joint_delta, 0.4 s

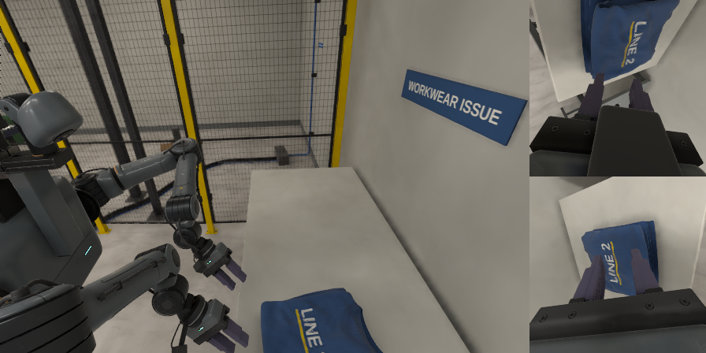R joints 122 22 -126 126 -74 -26 106, 506 -178 1053, 64 -21 -74, -76 0 -66, 38. L joints 101 27 -103 120 -59 -35 -99, 507 5 1053, 62 -30 -72, 76 -1 65, 38. Torso joints 433. Base. Camera 570 -523 1713, 7 87 -49, 99 -10 -5

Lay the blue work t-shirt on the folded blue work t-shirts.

R616525522454522673393500 L579500570449432667512500 B500500500
